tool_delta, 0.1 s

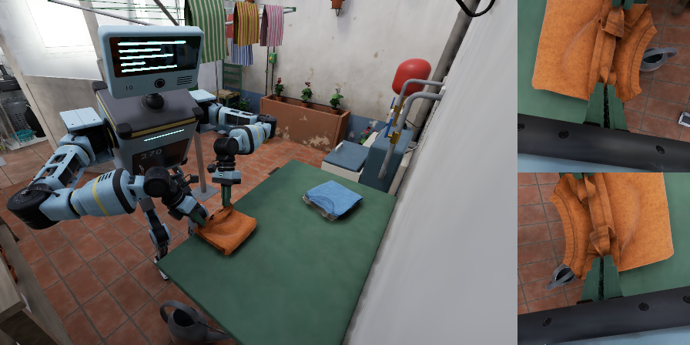R -180 574 563, 48 87 11, 75 -34 -57, 3. L -106 571 661, 1 87 -49, -74 34 58, 3. Base. Camera 1409, 2 55 84, 100 -3 0

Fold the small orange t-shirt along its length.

R497492510496501499501 L496508509504499502500 B500500500
